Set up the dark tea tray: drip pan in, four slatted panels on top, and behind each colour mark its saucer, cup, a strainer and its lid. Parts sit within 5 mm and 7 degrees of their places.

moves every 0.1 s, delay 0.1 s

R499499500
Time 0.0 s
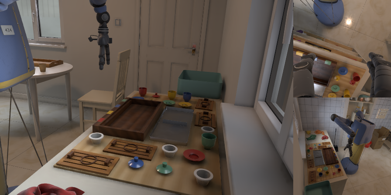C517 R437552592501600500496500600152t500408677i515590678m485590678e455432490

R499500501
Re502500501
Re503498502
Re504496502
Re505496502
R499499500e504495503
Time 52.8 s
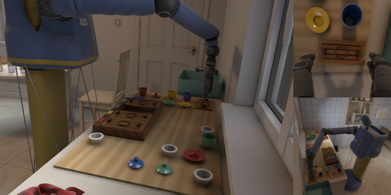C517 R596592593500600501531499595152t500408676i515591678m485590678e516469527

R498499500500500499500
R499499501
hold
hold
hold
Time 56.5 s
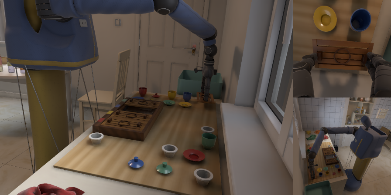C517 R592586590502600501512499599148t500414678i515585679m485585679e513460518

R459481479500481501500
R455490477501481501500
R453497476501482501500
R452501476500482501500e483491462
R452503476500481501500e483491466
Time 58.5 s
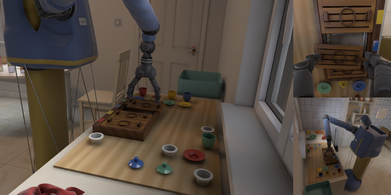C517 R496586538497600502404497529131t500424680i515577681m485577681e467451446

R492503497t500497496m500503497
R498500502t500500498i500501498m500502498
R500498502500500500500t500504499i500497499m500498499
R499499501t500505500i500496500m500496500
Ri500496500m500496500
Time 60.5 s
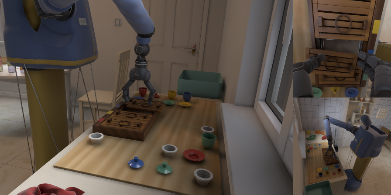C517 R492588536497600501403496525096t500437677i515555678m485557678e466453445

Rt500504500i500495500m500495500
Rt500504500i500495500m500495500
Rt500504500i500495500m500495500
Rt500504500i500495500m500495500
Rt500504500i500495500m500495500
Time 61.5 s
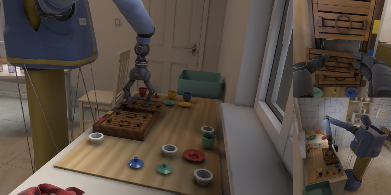C517 R492588536497600501403496525069t500450677i515541678m485543678e466453445

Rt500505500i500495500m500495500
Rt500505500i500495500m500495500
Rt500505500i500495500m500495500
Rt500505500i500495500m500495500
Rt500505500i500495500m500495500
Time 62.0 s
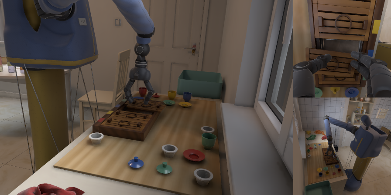C517 R492588536497600501403496525054t500458677i515533678m485536678e466453445

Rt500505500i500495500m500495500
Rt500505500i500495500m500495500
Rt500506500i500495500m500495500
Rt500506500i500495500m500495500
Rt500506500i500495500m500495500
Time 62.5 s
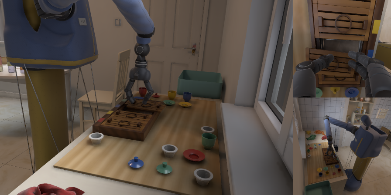C517 R492588536497600501403496525040t500465677i515527678m485529678e466453445

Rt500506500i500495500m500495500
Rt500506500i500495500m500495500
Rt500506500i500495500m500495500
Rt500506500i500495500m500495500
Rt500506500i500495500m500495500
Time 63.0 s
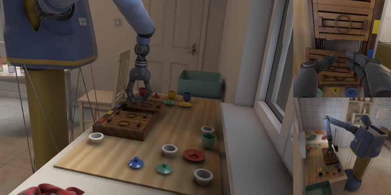C517 R492588536497600501403496525022t500475677i515519678m485521678e466453445

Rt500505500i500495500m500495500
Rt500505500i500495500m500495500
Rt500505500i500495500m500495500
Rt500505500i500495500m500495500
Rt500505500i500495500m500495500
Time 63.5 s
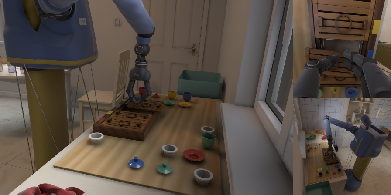C517 R492588536497600501403496525006t500484677i515511678m485514678e466453445

Rt500495500i500509500m500506500
Rt500486500i500517500m500516500
Rt500480500i500524500m500524500
Rt500477500i500526500m500527500
Rt500474500i500529500
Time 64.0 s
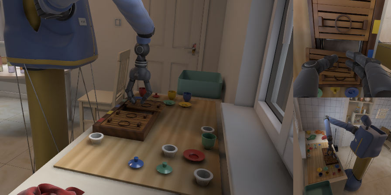C517 R492588536497600501403496525029t500473677i515524678m485525678e466453445

Rt500476501i500523501m500526500
Rt500471499i500526500m500526500
Rt500474499i500529499m500527499
Rt500471499i500525499m500528499
Rt500478500i500520500m500522500
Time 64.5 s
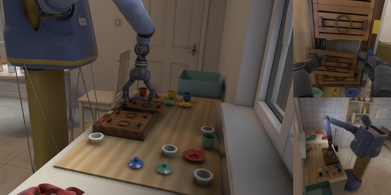C517 R492588536497600501403496525119t500428677i515571679m485569679e466453445

hold
Ri500506500m500505500
R500498501t500498500i500505499m500504499
R506491505500502499500t500497499
R514483510500504498500t500498500m500503500
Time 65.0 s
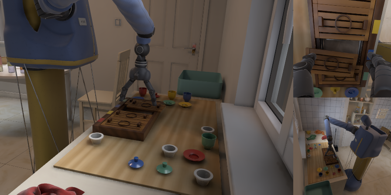C517 R492588536497600501403496525152t500410677i515587679m485588678e466453445

R522484516500505497500
R527492519500506497500i500501500
R520498514500504498500
R508499507
hold
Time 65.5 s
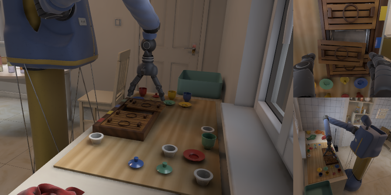C517 R503583543501600502406500533152t500407677i515591678m485591678e472450451

hold
hold
hold
hold
hold
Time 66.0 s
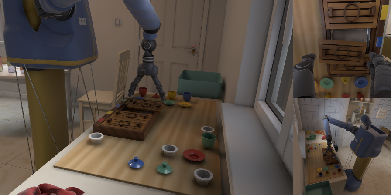C517 R503583543501600502406500533152t500408677i515591678m485591678e472450451

R499510501501501499500e498507497
R500520502
R500522502
R500517502
R499510501
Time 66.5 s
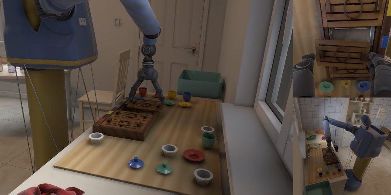C517 R504590544502600503406501534152t500408677i515591678m485591678e473454451

hold
hold
hold
Rt500505500i500496500m500495500
Ri500495500
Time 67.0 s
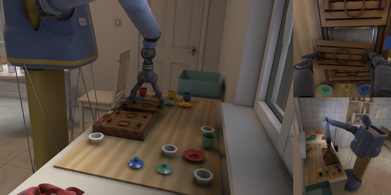C517 R503593544502600503406501534152t500408677i515590678m485591678e473457451

Ri500495500
Rt500503499i500496499m500496499
Rt500499500i500500499m500496500
Rt500499500i500499500m500501500
R499498502t500505502i500497502m500499501
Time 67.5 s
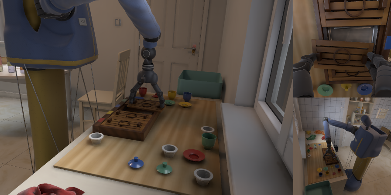C517 R504593544502600503406501534150t500412676i515585677m485584678e473457451

Rt500509503i500493503m500494502
R499498501t500512504i500491503m500491503
R499492501t500510503
R499485501i500491502
R496478499500498501500
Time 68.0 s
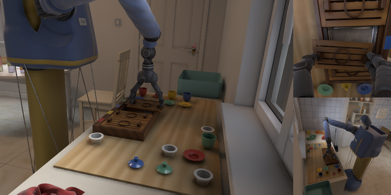C517 R503592544502600503406501534148t500414678i515584679m485584679e473456451

R490476495500496502500e488484493
R481485489499495503500t500510503
R474497485499495503500
R475509486499496503500
R483513490499497502500
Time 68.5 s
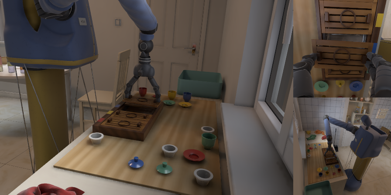C517 R496585539498600502404498528148t500413677i515583679m485583679e467451446

R491509496
hold
hold
hold
hold
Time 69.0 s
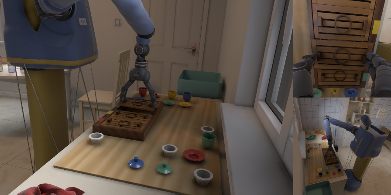C517 R492589536496600501403496525148t500413677i515583679m485583679e465454444

R498504501501500500500
R497510501502500500500
R497510501502500499500
R499507501
R501504501
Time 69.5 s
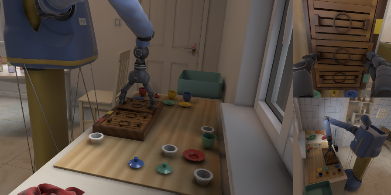C517 R491593536497600504403496525148t500413677i515583679m485583679e464457443

R502502501
R501501501499500498500e499501499
R499502501499500496500e497501497
R498503501499500496500e497503497
R497503501
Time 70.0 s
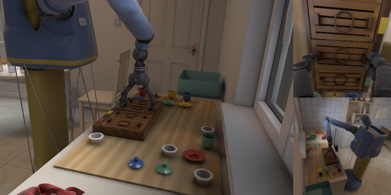C517 R492595536501600503403500525148t500413677i515583679m485583679e465458443

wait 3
Rt500505502i500496501m500497501
Rt500501500i500500501m500500501
Rt500499500i500502500m500502500
Rt500498500i500502500m500502500
hold
hold
R499494502i500502500m500501500
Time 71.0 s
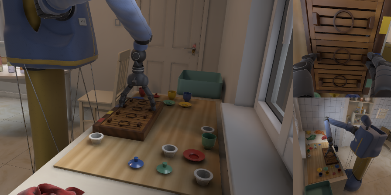C517 R491596536501600503403501525152t500410677i515586678m485586679e465459443

R499484502
R500482501i500502500m500501500
R500490501m500501499
hold
Rt500500499
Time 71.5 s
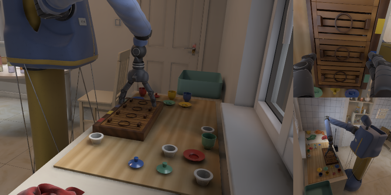C517 R491591536502600503403501525152t500410677i515589678m485588679e463456442

R499499501
R501494504500499500500t500507500i500492500m500492500
R506485509500497500500t500512500i500488500m500488500
R515482518500494500500t500512500i500489500m500488500e514486515
R526486529499490500500t500508500i500490500m500489500
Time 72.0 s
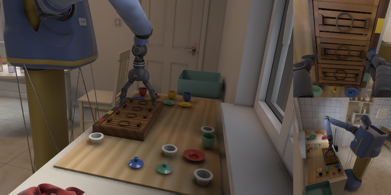C517 R493588538501600503403501523140t500418677i515581679m485580678e464454444

R534493538499487500500t500506500i500489500m500489500
R537499541499486500500t500505500i500489500m500489500
R537502541499486500500t500506500i500490500m500489500e537500540
R537504541500486499500t500507500i500489500m500489500e534500541
R537505542500485499500t500508500i500491500m500496500e532502542
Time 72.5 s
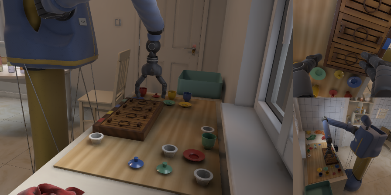C517 R510586556500600501400500500112t500429677i515564679m485563678e484450464

R536506541499485499500t500508500i500496500m500496500e531505544
R537506541499486499500t500509500i500497500m500497500e528506542
R537507541500487499500t500498500i500499500m500498500e525507542
R532509536500488499500t500501500i500494500m500495500e521508538
R526510530500491499500t500503500i500499500m500499500e517509532
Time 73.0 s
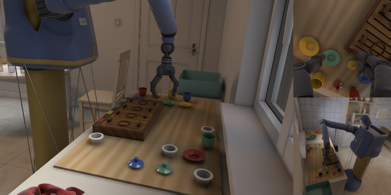C517 R531590578500600500404500474094t500440677i515556678m485556678e501451488

R516509519500494499500t500502500
R506504508t500505500i500498500m500498500
Rt500503500i500501500m500501500
Ri500498500m500499500
Ri500502500m500502500
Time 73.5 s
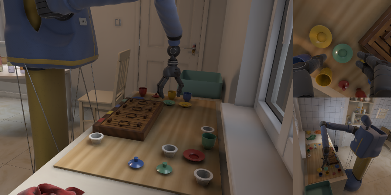C517 R539593586500600500407500464088t500443677i515553679m485553678e506454498

R499499502
hold
hold
hold
R499507501
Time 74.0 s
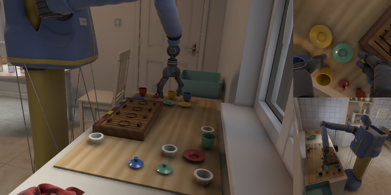C517 R539593587501600500407500464089t500443677i515555679m485555678e506454498

R499515501
R499520501
R499519501
R499516501
R500511501
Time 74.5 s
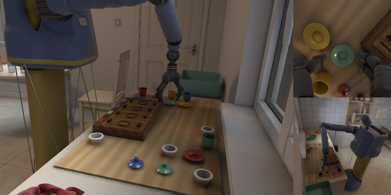C517 R539601586500600500407500464089t500443677i515555679m485555678e507460499

R499506501500500499500
hold
hold
hold
Rt500504500i500496500m500495500
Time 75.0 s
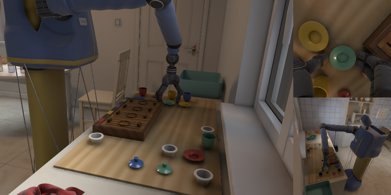C517 R539605586501600500407501464089t500444677i515555679m485555678e507462500

hold
Ri500496500m500495500
Rt500504500i500495500m500495500
Rt500504500i500495500m500495500
Rt500504500i500495500m500495500
Rt500505500i500495500m500495500
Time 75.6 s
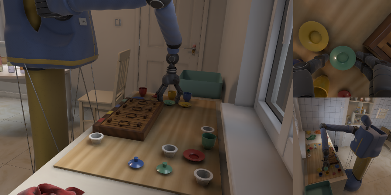C517 R539605586501600500407501464075t500450677i515548679m485547678e507462500

Rt500500499i500495500m500500499
Rt500502499i500498499m500498499
Rt500507499i500496499m500495499
Rt500513499i500493499m500491500
Rt500513498i500492499m500491499
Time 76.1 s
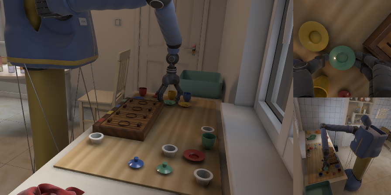C517 R539605586501600500407501464072t500452677i515546678m485545678e507462500

R499494501t500513498i500490499m500490499
R499485501t500513498
R495474498500499500500m500489499e495481493
R488464494500497500500e491474487
R476466487500495500500e487477479
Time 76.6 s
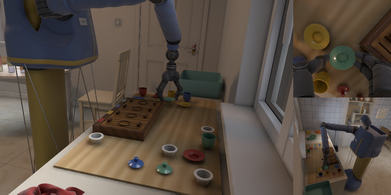C517 R537597585501600500407501463071t500452676i515546678m485545678e506458498

R463478479500495500500e483485469
R454490473500495501500e481491465
R452495471500495501500e480495465
R452496472500495501500e480497468
R452497473500495501500e479498468
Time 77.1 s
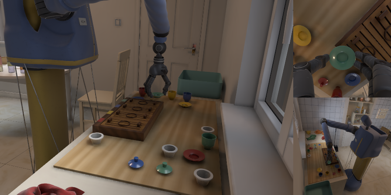C517 R513589571502600501411502454071t500452676i515546678m485545678e495448479

R458500476499495501500
R467506481
R478507488500498501500
R490503495
hold
